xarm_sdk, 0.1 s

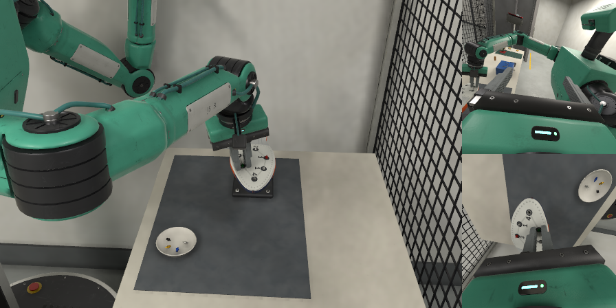R 630 -6 172, 9 20 -98, -94 -31 -15, 11. L 337 249 483, -10 -99 -7, -99 10 11, 110. Camera 670 -768 713, -7 82 -56, 100 7 -1
right.set_servo_cartesian([629.9, -6.5, 172.1, -171.3, 9.1, -70.3])
right.set_gripper_position(86)
left.set_servo_cartesian([337.1, 248.8, 483.1, 123.1, -82.8, -38.8])
left.set_gripper_position(850)

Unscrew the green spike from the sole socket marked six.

right.set_servo_cartesian([629.9, -6.4, 172.3, -177.1, 12.3, -99.8])
left.set_servo_cartesian([337.2, 248.7, 483.3, 123.7, -82.8, -39.5])
